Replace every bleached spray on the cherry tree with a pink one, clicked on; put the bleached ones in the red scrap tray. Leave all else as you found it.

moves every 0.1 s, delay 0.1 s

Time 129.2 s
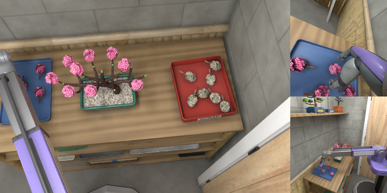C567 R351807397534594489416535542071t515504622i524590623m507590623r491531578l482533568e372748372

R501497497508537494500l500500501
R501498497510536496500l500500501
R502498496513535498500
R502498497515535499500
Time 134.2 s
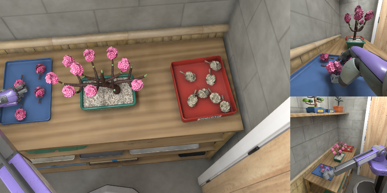C567 R353815398518568571596472502040t515516622i524571623m505571623r492529572l484530562e336784343

R501492499
Rr500499496l500500498
hold
Rr500499496l500500498
hold
R505493501
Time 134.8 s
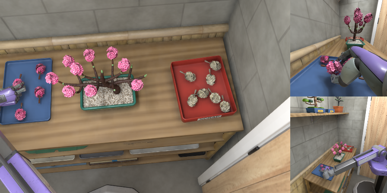C567 R353813398519568571596472502040t515516622i524571623m505571623r492528567l484530557e336782343

R511484503498501500500r500501497l500501500
R520472505496502499500
R528459507495502498500
R535449508493503498500
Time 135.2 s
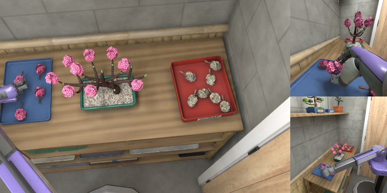C567 R360804400521571567596471501040t515516622i524571623m505571623r492528565l483531557e341773346

R539443508492503498500
R541441508492503498500
R543441507492503498500
R544441505491503498500
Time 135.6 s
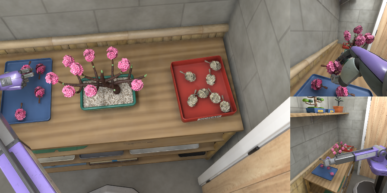C567 R376781403525578558595469501040t515516622i524571623m505571623r492528565l483531557e354750351

R545443504491503499500
R546444502491502499500
R549444501491502499500
R551447498490501499500
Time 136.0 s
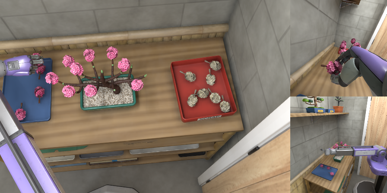C567 R394759403527585546595468503040t515516622i524571623m505571623r492528565l483531557e369728356

R552450496489500499500
R555453494488500499500
R557456491486499499500
R560462488485498500500
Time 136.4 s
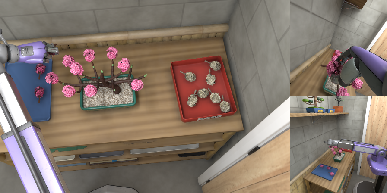C567 R415740401527591531595469509040t515516622i524571623m505571623r492528565l483531557e387709357

R563468484483497500500t500522495m501488496r500501498
R565479481480496501500
R564490477477495501500
R563504473475495503500
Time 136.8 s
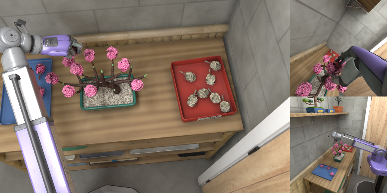C567 R440731392524597506594475522040t513516622i524571623m506572623r492529564l483531556e410698357

R559518470474494504500
R552531468475495506500
R544539468477495506500t503522495
R537541472482497506500
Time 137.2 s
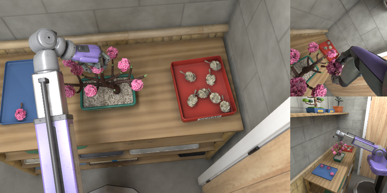C567 R461742379517595475593492535040t513516622i524571623m506572623r492529564l483531557e431703355

R528537479489498504500
R519528487495499502500
R512519493
R506510497
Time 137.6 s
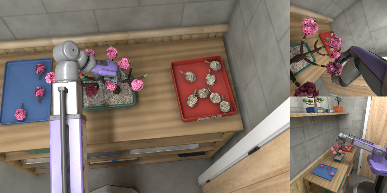C567 R469754373514593465593500537040t514516622i524571623m506572623r492529564l483531557e439711352

hold
Rt504522495
hold
hold
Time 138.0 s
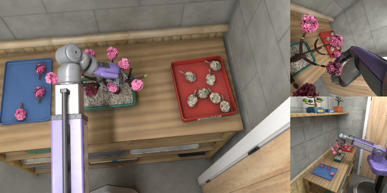C567 R470755372514593465593500537040t515516622i524571623m506571623r492529564l483531557e440713352

hold
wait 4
R501504499
R502508499
R503508499
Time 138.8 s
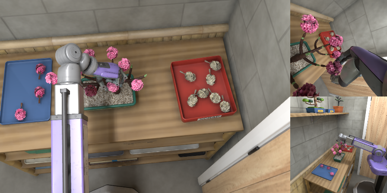C567 R470756372514593465593500537040t515516622i524571623m506571623r492529564l483531557e440714351

R503505499
R502503498
R502503498
R502503498
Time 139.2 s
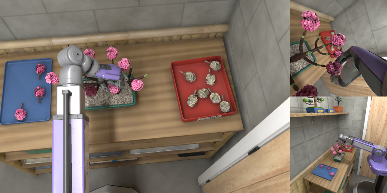C567 R471759372514593465593500537040t515516622i524571623m506571623r492529564l483531557e441716351

R503503499
R502503500
hold
R499501501
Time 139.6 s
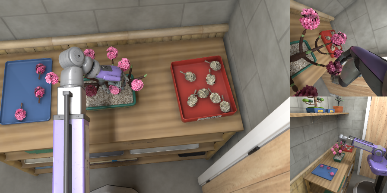C567 R472760372514593465593500537040t514516622i524571623m507571623r492529564l483531557e441717351

R498501501
hold
R500501500
hold
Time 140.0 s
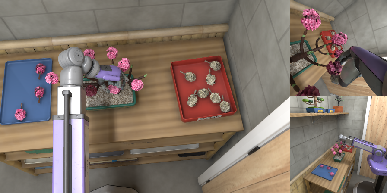C567 R471760372514593465593500537040t515516622i524571623m506571623r492529564l483531557e441717351

hold
R500501500499500500500
hold
hold
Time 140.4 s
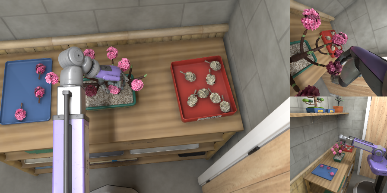C567 R471760372514593465593500537040t514516622i524571623m506571623r492529564l483531557e441717351

R500502500t504527493i498486497m500487496
R500504501t506541485i497478494m499479492l501500502
R499506502t507547479i497474492m499476489l501500501
R499506502t508547479m499476489
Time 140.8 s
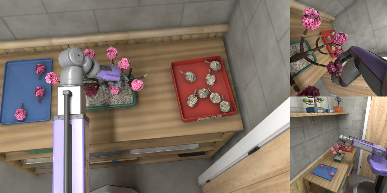C567 R471761372514592465593500537039t513517622i524571623m506570623r492529565l483531557e441718352

R499508502i497474492
R499509503t510546479
R498510503t508546479i496476493m499475489
R498511503
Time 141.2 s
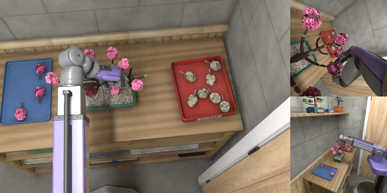C567 R471761372514593465593499536038t511518622i524570623m506571623r492529565l483531557e441718352

R498511503
hold
R499508502
R499506501
R500504500
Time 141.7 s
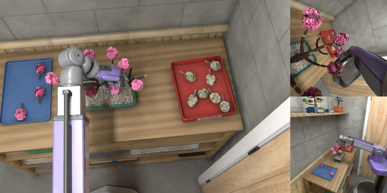C567 R471761372515593465593499536038t511518622i523571623m507571623r492529565l483531557e441718352

R500502500
hold
hold
R499500500t508543482i498477494m498476490
R500498499t507539485i498480495m498478491
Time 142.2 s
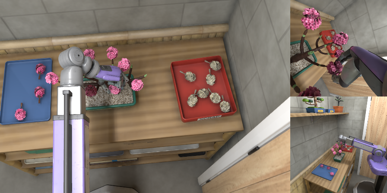C567 R471761372514593465593499536038t512518622i523571623m507571623r492529565l483531557e441718352

R500498499t506535488i498482496m498481493
Rt505532489i497483496m500482493
R500498499t504531490i498484496m500483493
Rt504529491i498485497m500484494
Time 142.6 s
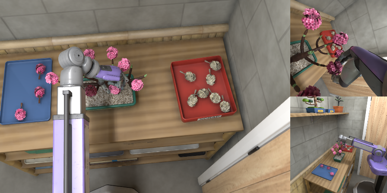C567 R471761372514593465593500537039t513518622i524571623m506571624r492529565l483531557e441718351

Rt503528492
Rt501515497i498492499m500492498r500500499
R500499500t499500500i499500500m501500500r500500501l501500500
Rt500499500m500501500r499500500l499500500
Ri500501500r500500499l499500500
Ri500501500m500501500r500500499l500500501
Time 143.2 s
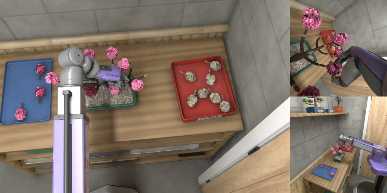C567 R471761372514592465593500537044t513515622i525573623m506573624r492529565l482531557e441717351

Rt500500499i500501500l501500500
R500494500t500497499i500505499m500505499r500500501l501500501
R500486500t501495500i500508500m500509499r500500505l500500506
R498474500501500500500t502493500i500510500m500513498r500499506l500500505
R494463500502501500500t502494500i499511500m500511499r499501509l499501509
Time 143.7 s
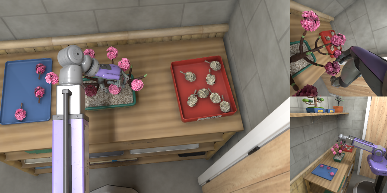C567 R471755372514593465593500537056t514510622i525581623m506582623r492529569l483531561e441713352

R480460499505503499500t501494500i499510500m500509500l500500504
R459464498510505499500i499506500m500504501r499503506l499501507
R441475496515507498500t500498501l500501506
R432485496518508498500r500501503
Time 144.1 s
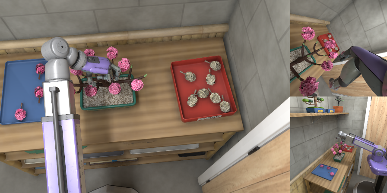C567 R457742372514596476595494531071t515504622i523590623m506590623r491531577l482531568e428702348

R430496496519508498500
R430505496520508498500t500501500
R431513495519508498500
R432518495519507499500
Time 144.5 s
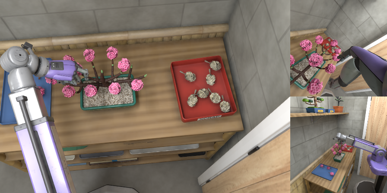C567 R429743371517599501597483518070t515505622i523590623m506590623r491531579l482532570e404705341

R434523494519505499500
R435529493519504498500
R437533491518502498500
R438537490518501499500
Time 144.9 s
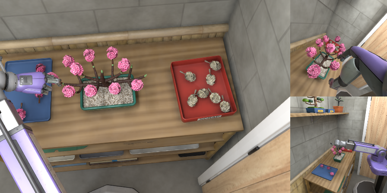C567 R403753370521595525597476507070t515505622i523590623m506590623r491531579l482532570e381718332

R443540489517500499500
R445543487517499499500
R448546485516498499500
R451548484516496500500
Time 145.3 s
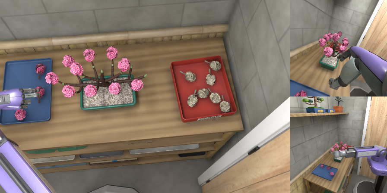C567 R381769366524585547596473501070t515505622i523590623m506590623r491531579l482532570e361736322

R455552484515495501500
R459555484514494501500
R464556484512494501500
R470556486511494501500
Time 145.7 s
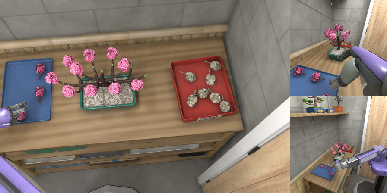C567 R363791360520574565596472503070t515505622i523590623m506590623r491531579l482532570e348759310

R477552490508495501500
R487542497505496501500
R494530501
R499518503
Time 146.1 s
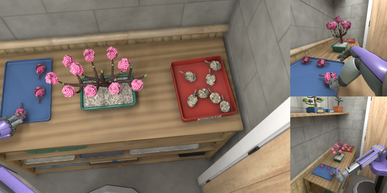C567 R357807358516568572596472505070t515505622i523590623m506590623r491531579l482532570e344775306

R501508503
hold
hold
R501499500
hold
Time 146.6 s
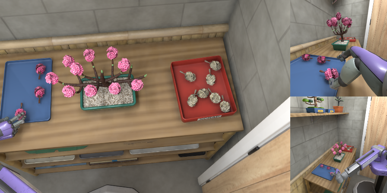C567 R356811359515568572596472506070t515505622i523590623m506590623r491531579l482532570e343779307

hold
R503509504t500503500i500498501m500497500
R504518509t500505500i500496501m500496500
R505523511m500496499
R504520510m500495500
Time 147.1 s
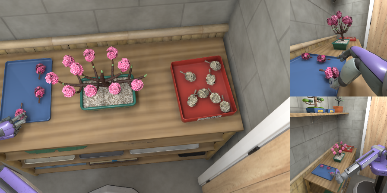C567 R357815362515568572596472506064t515508622i523587623m506587623r491531579l482532570e344784309

R503515507t500502500m500495500
R502509504t500502500m500495500
R501504502t500502500i500504500m500495500
Rt500503500m500495500
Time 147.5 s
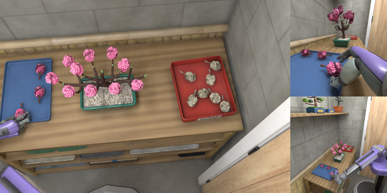C567 R358821364515568572596472506058t515511622i523586623m506582623r491531579l482532570e344788311

R501499500t500503500m500495500
Rt500503500i500502500m500495500
Rt500503500m500495500
Rm500495500
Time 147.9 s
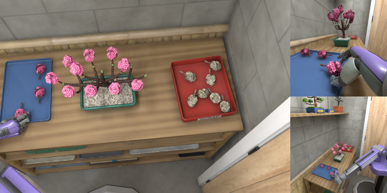C567 R358821364515568572596472506054t515514622i523590623m506576623r491531579l482532570e344788311

Rt500499500m500499500
Rt500506499i500496501m500496499r500500498l500500499
Rt501515497i500492501m500493498r500499496l501499497
Rt501520496i500490501m500490497l502499496
R501496499r500499496l502499496
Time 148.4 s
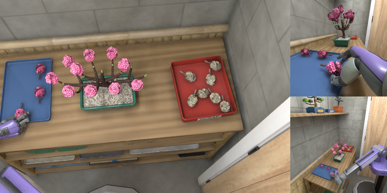C567 R358821364515568572596472506050t515516622i523587623m506574623r492531577l482532569e344788311

R501491499i499495500m500486496r500499496l502500496
R500485498t500513497r500499496l501499496
R500481498t499513497i500498500m500484496r500499496l501499496
R500482498t499514497i500498500r500499496l501499496
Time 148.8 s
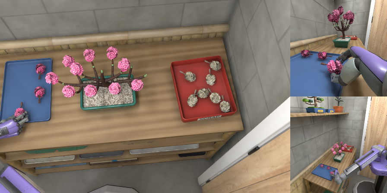C567 R358818364515568572596472506043t516519622i523579624m506576623r492530573l484530563e344784310

R501486498t499516497i500498500m500483496r500499496
R501492499t499516496r500499496l500500498
Ri500498500r500499496
hold
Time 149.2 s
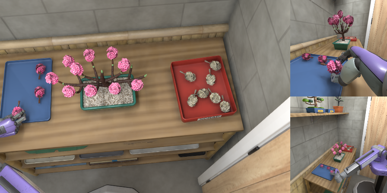C567 R358813363515568572596472506042t516519622i523577624m507576624r492529569l484530559e344781310

Ri500499500m499483495r500500496l500501499
hold
R502494503499500500500
R505485508497500499500
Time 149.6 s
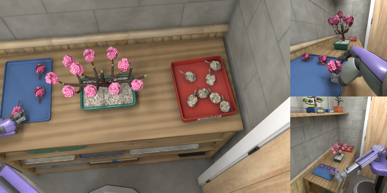C567 R358812364515568571596472506042t516519622i523576624m506576624r492528566l483530557e344780310

R509472516494500497500m500482494r500500497l500501500
R514460523491500496500
R517449527489500495500
R521443529488499495500
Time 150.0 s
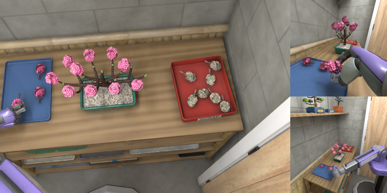C567 R362798371519575563594469509042t516519622i523576624m507575624r492528564l483531557e347766319

R525440529487498496500
R529440528486497496500
R533442527486497495500
R536443526486496495500
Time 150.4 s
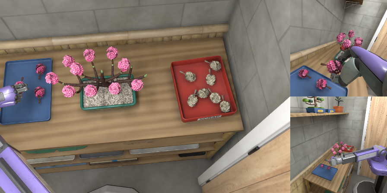C567 R373775382522585547592466519042t516519622i523576624m507575624r492528564l483531557e356742332

R539445525487496495500
R543447524487495494500
R546450522486495493500
R550453520484495492500t498516497m499483495
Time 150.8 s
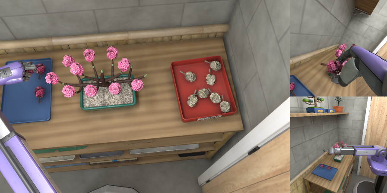C567 R390754391526591531588464532042t516519622i523576624m507575624r492528564l483531557e369722344

R552457518483495491500
R556460516482494491500
R558465513479494490500
R562470510476494489500
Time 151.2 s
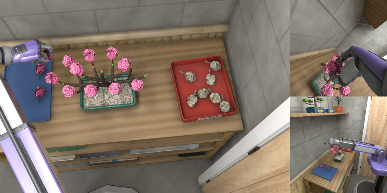C567 R411739397535593509581465548042t515518622i523576624m506575624r492528564l483531557e385707354

R564477506472494489500
R564485502469493490500
R560495497466493491500
R554507492466494493500
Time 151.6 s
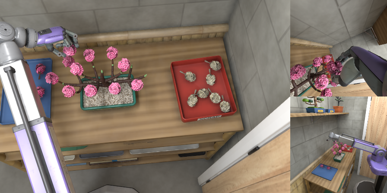C567 R437732397548584475571480567042t515518622i523576624m506575624r492528564l483531557e403700366

R545516490470495496500
R536521489479497498500
R525519491488498499500
R516515494
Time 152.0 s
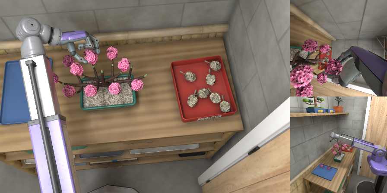C567 R452739392552571452567500574042t515518622i523576624m506575624r492528564l483531557e415706370

R508508497
R503503499
hold
hold
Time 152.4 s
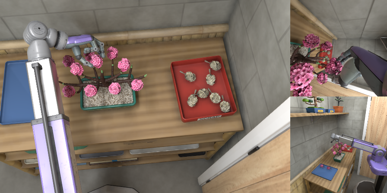C567 R454741392553570452567500574042t515518622i523576624m506575624r492528564l483531557e417708370

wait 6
R502503499
R504506499
R504506498
R504504498
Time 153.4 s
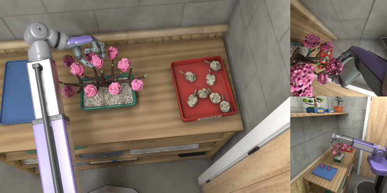C567 R455743392553570452567500574042t515518622i523576624m506575624r492528564l483531557e417710369

R504502499
R504502499
R504502499
R504502498
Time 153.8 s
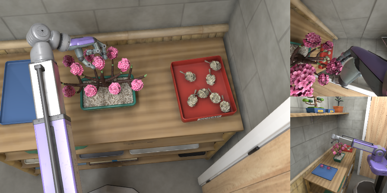C567 R456744392553570452567500574042t515518622i523576624m506575624r492528564l483531557e418711369

R503501499
R501501500
R499501500
R499502500
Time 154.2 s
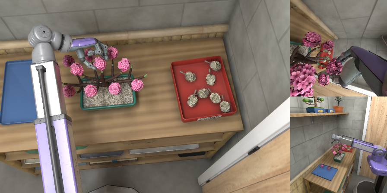C567 R457745391553570452567500574042t515518622i523576624m506575624r492528564l483531557e419712369

hold
R500500500
hold
hold
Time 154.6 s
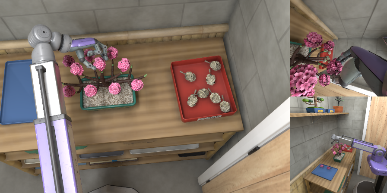C567 R456745392553570452567500574042t515518622i523576624m506575624r492528564l483531557e418712369

hold
R501501499t500528492i500493499m500476491r499501499l501500502
R501504499t503541483i499485497m499470486
R501505499t503542482i499485498m499469486l501500501
R500506499t505547480i499482496m500464484
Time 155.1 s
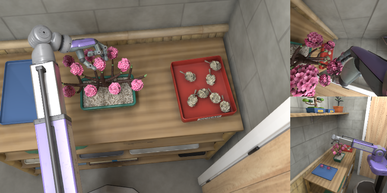C567 R456746391553570452567500574039t512520621i523574623m501573623r492529564l483531557e419713369

R500507500i499481496
R501508500t508545480
R501510499t509547479l501500500
R501511499t510548477m502470487
